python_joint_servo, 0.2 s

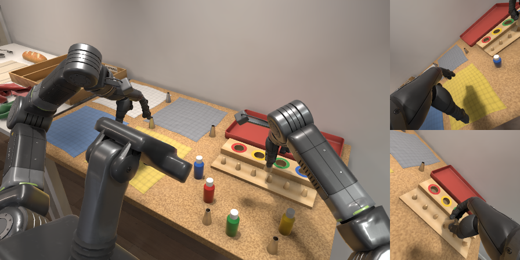R joints 134 38 -75 94 80 -88 43, 638 -142 894, 0 0 -100, 97 22 0, 9, tips 15 34 125, 23 59 125, 7 59 126, -10 42 56, -22 42 51. L joints 140 49 -56 114 92 -115 63, 478 211 969, 0 0 -100, -100 0 0, 96, tips 15 12 123, 23 -106 124, 6 -106 125, -10 -40 66, -21 -39 59. Torso joints 37. Base. Camera 35 -262 1380, 71 43 -56, 54 -84 3
right.servo_j([2.332, 0.666, -1.301, 1.635, 1.400, -1.534, 0.747])
right.gripper.move(0.009)
right.move_thumb(0.015, 0.034, 0.125)
right.move_index(0.023, 0.059, 0.125)
right.move_middle(0.007, 0.059, 0.126)
right.move_ring(-0.010, 0.042, 0.056)
right.move_little(-0.022, 0.042, 0.051)
left.servo_j([2.449, 0.856, -0.981, 1.989, 1.607, -2.013, 1.098])
left.gripper.move(0.096)
left.move_thumb(0.015, 0.012, 0.123)
left.move_index(0.023, -0.106, 0.124)
left.move_middle(0.006, -0.106, 0.125)
left.move_ring(-0.010, -0.040, 0.066)
left.move_little(-0.021, -0.039, 0.059)
torso.move(0.037)
base.move(0.000, 0.000, 0.000)

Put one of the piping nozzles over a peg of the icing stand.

right.servo_j([2.308, 0.684, -1.307, 1.636, 1.378, -1.514, 0.737])
right.gripper.move(0.000)
right.move_thumb(0.015, 0.044, 0.121)
right.move_index(0.023, 0.056, 0.124)
right.move_middle(0.006, 0.054, 0.123)
right.move_little(-0.021, 0.041, 0.052)
